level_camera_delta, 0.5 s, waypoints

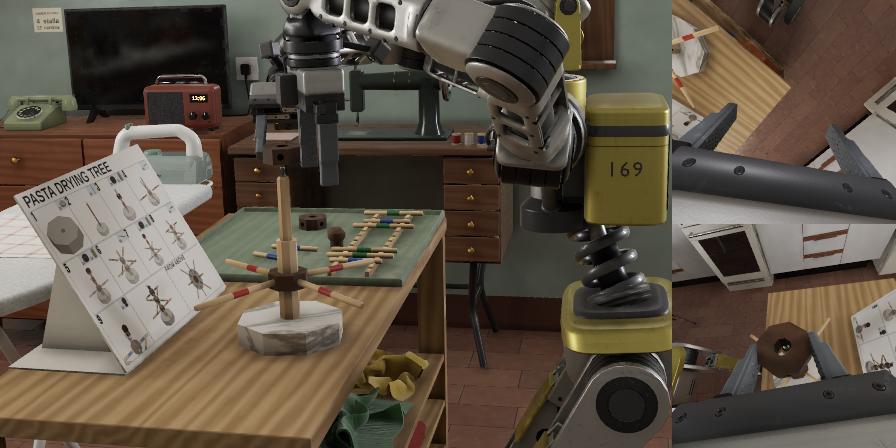R -93 296 1675, -6 65 -76, -100 0 8, 58. L -31 255 1327, 0 100 0, 22 0 -98, 110. Base. Camera 1391, -1 24 97, 100 4 0

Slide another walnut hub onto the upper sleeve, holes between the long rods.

R499526485500500500490 L500500500 B500500500
